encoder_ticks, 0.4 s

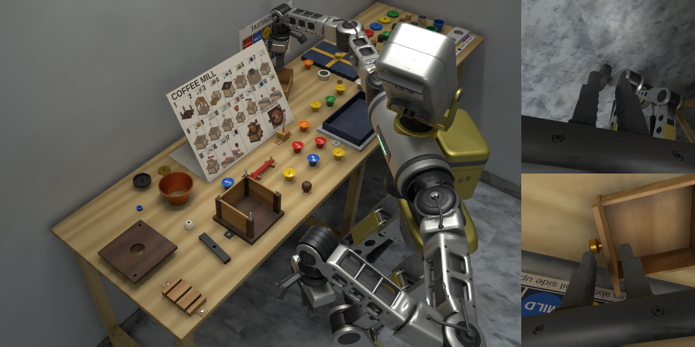R joints 80 89 -88 44 -84 84 152, 262 -737 80, 0 0 -100, 30 95 0, 26. L joints 67 79 -49 121 -84 108 56, 341 343 182, 0 0 -100, 25 -97 0, 18. Torso joints 324. Base. Camera 501 907 1140, -7 -71 -70, -99 10 0
2962,3064,1043,2553,1088,3006,3781,26,2807,2942,1491,3423,1089,3272,2686,18,324,0,0,2048

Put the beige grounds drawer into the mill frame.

2946,3060,1033,2548,1108,2987,3778,26,2807,2942,1491,3423,1089,3273,2686,18,324,0,0,2048
